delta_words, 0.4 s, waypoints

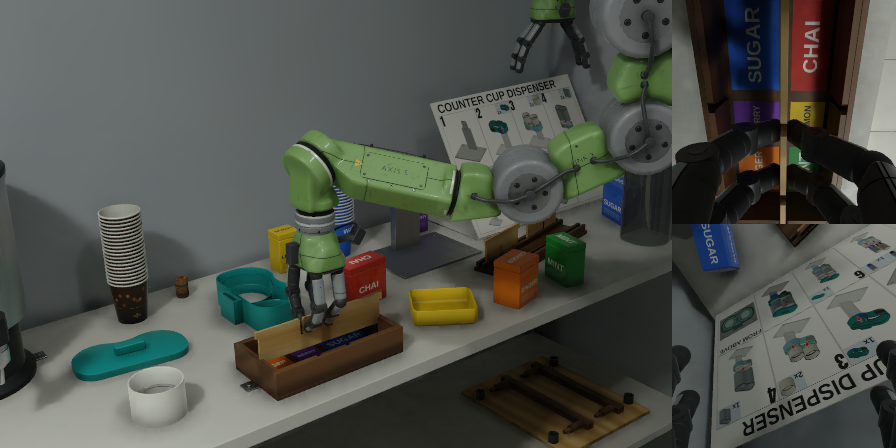R 446 394 1989, 0 100 0, -99 0 -13, 126, tips 18 -74 147, 18 74 147, -18 74 147, -18 -74 147. L -57 640 1289, -4 100 -2, 57 0 -82, 0, tips 18 6 145, 18 -7 145, -18 -7 146, -18 7 146. Base. Camera 718, -1 35 94, 100 4 0

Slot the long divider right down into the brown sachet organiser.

R away 1 tipaway 0 L down 18 near 2 tipaway 2 tipright 2 open 1t500478487i500532479m500532479r500468479 B499500500
